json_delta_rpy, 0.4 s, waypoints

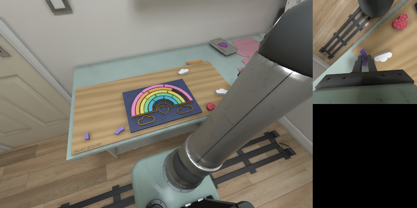R 253 -380 872, 0 -1 -100, 58 81 -1, 16. Base. Head -17 55. Camera 1 129 1333, 55 -17 -82, -30 -96 0

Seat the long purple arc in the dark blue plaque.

{"arm": {"position": {"x": 25.2, "y": 108.9, "z": 2.9}, "rotation": {"roll": 0.7, "pitch": -0.1, "yaw": -34.7}, "grip": 0.00}, "base": {"forward": 0.1, "left": -0.1, "turn_left": 0.0}, "head": {"pan": -0.1, "tilt": 0.0}}
